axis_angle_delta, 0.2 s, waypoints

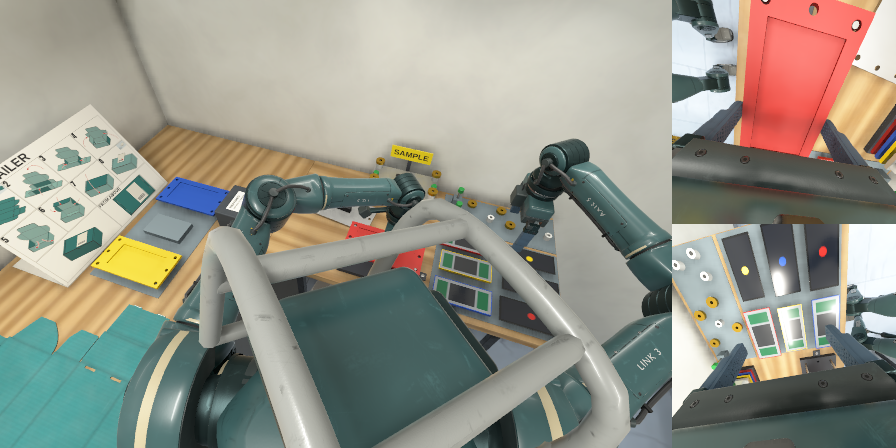R 503 -368 1052, 1 -2 -100, -98 19 -1, 110. L 487 -91 943, 0 1 -100, 98 -22 0, 108. Base. Camera -32 15 1654, 63 5 -77, 11 -99 2

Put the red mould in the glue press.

right position: 0.0 0.0 -0.1
left position: 0.0 0.0 -0.5; gripper: 9.9
base: 0.0 0.0 0.0
